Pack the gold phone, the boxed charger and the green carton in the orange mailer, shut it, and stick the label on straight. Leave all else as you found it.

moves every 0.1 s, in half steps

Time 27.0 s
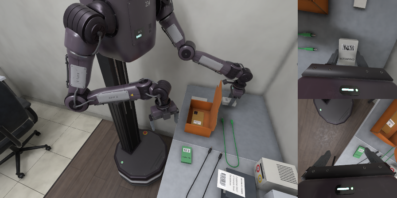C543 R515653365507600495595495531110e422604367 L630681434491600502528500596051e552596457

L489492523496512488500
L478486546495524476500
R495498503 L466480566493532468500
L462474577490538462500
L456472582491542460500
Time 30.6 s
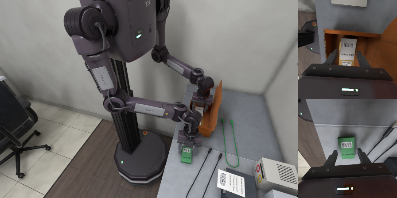C543 R543687345495597478598500478064e461609368 L574677415504600507595499468061e513610478

R498526501 L493428541488484488500
R496514502 L493444568480476481500
L494458588474470475500
R498498501500500500497 L493468599472466471500
L495472603472466469500e390440570
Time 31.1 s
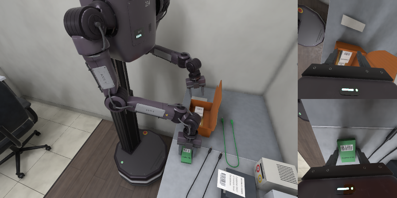C543 R543690346495597478598500478058e462609369 L573665434522597491597477492061e492603497

R500498500500500500497 L499472592476472469500
L501470575484480468500
R499500498500500500497 L504474554490488471500
L503480538492492479500
R497500499499500498497 L502488521496496488500
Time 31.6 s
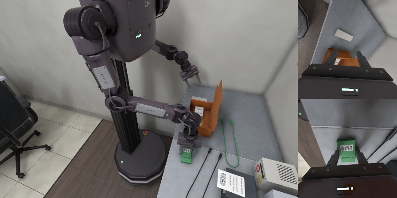C543 R543690346495597478598500478052e463609369 L573658453548586483587454514061e474587511

R497498499
R496498500500500500497
R497496499
R498482501
R498466501
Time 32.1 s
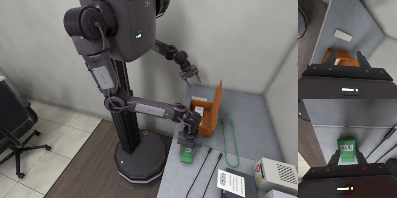C543 R543687346495597478598500478049e462609368 L573657453550585483587452514061e473586511

R498462501
R497468499
R497480499
hold
hold
hold
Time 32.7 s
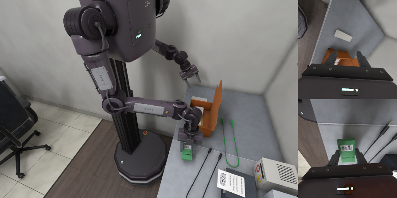C543 R543682346495597478598500478049e460609366 L573657453550585483587452514061e473586511

hold
R507486519498482496500
R515470539499462494500
R518458556498446492500
R524450566496436488500
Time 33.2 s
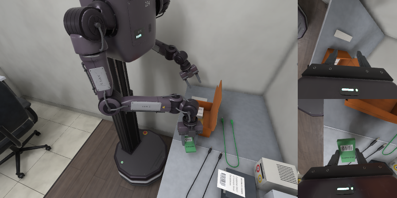C543 R547675355507597477599495510049e456609364 L573657454550585483587452514061e473586511

R530452574497432490500
R536456578496430493500
R543464579494430496500
R546474580494432501500
R550486580496432506500
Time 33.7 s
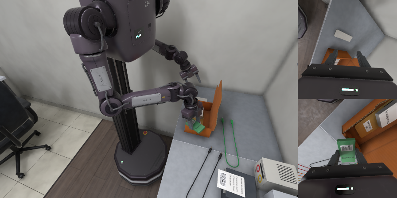C543 R557666374523596482576493564049e457609363 L573657453550585483587452514061e473586511

R553498581497432508500
R550518575496434511500
R543540566497442513500
R525572537500466509500
R505592511
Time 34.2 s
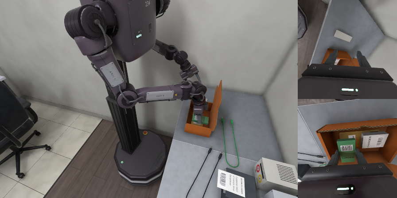C543 R569678392520598492532501595049e472607372 L574657454550585483587452514061e473586511

R495578498502500499500
R496546495501502497511
R496520497
hold
R497500499
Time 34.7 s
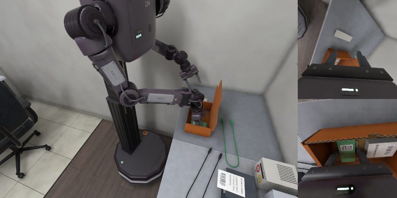C543 R569687392521597492533500594060e474606374 L573657454550585483587452514061e473586511

R497500499
hold
hold
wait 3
R496468500
R492434497500498500470
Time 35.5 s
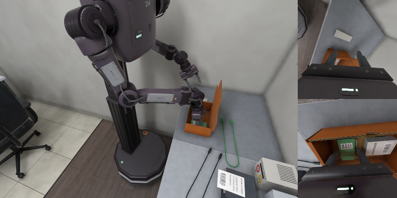C543 R569682392521597492533500595060e473607373 L574657454550585483587452514061e473586511

R484412486499494498500
R471408468496488495500
R454432434490478494500
R438464406487468491500
R430480394484464490500e405496438
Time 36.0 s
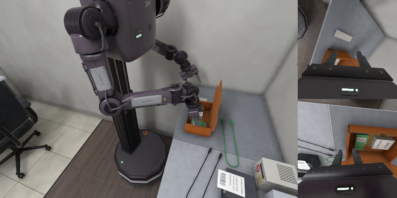C543 R558665376529595490514506599030e457609363 L573657454550585483587452514061e473586511

R431480396484464490500e407488443
R435480400485466492500
R442482410483470493500
R454486429486478494500
R467490451491484495500
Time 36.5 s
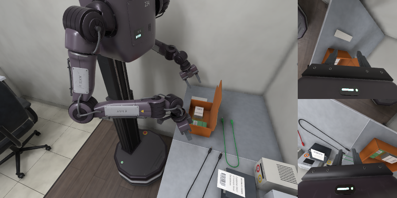C543 R543661353539591486488520597030e434604351 L573657453550585483587452514061e473586511

R484494477
R495498494497498499500
hold
hold
B499500501
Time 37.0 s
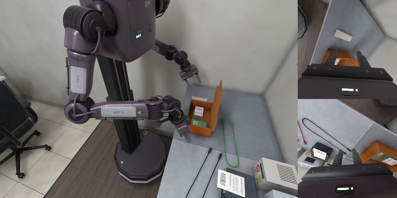C543 R542660351540591486485522597030e431603349 L573657453550585483587452514061e473586511

B492498511
B479494528
B466489544
B458487554
B457486556
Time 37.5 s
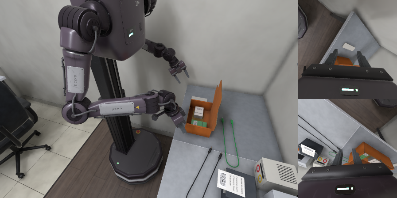C543 R538660364541591491474522594030e428602348 L557657470551585489584452524061e450585515

B462488550
B473492536
B488496517
hold
R512504497
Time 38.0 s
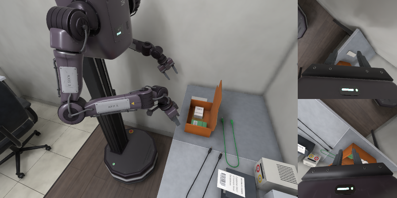C543 R533660375542591495464522591030e426603348 L540657482553585495581452534061e430586516

L502502502
hold
hold
hold
hold
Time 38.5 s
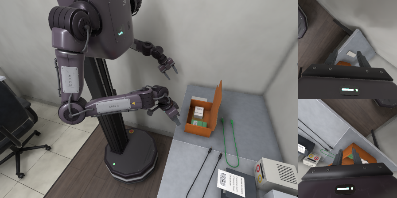C543 R532660375542590495464522591030e426603348 L539657483553585495581452534061e429586516

hold
hold
hold
hold
hold
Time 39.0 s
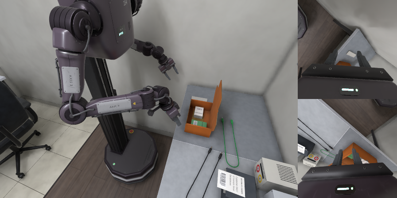C543 R533660375542591495464522591030e426603348 L540657482552585495581452534061e430586516

hold
hold
R522490489499488506494 L523494484500510502462
R548478477497474513500 L548490466501520506500
R570470463496462517500 L570486455504528507500
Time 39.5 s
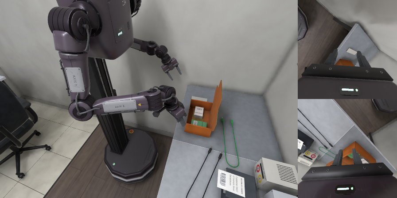C543 R539657372537593499451520585029e432606355 L547656477550586490585454525058e435591516

R580466455497454521500 L580484449504534509500
R581464452499452521500 L588484447503530514500e615584412
R579466453501450520500e661464559 L588486447504524519500e631578375
R576466456500450518500e643446533 L590486444505522521500e647554355
R570468467502454516500e621436493 L589484442506520525500e651524354
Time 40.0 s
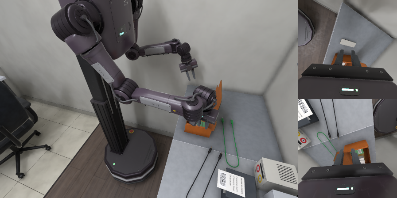C543 R560650360519598511418509557024e472602373 L570653465534593484594466503023e468609491

R567470470501458514500e601430458 L588484439506518527500e653496381
R559480488503466512500 L591480434506522527500
R544490504502478508500 L591476434508526525500
R520496508501490504500 L583474432507528523500
L570474437504528519500
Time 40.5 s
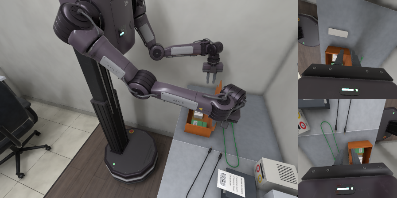C543 R575646358505599516406499533024e491587365 L595649447506599486598491480023e508601470

R494498501500500498500 L550478451501524514500
L531484466502516510500
L512492483
hold
hold
